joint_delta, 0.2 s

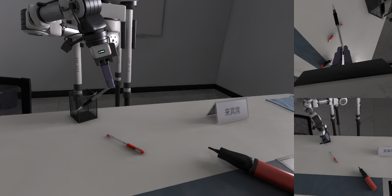R joints 64 100 -80 95 114 -89 125, 746 -74 194, 2 29 -96, -100 2 -1, 7. Torso joints 550. Camera 1308 -176 372, -86 35 -36, 35 93 8

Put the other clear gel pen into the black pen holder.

R596466556576570506513493 T502
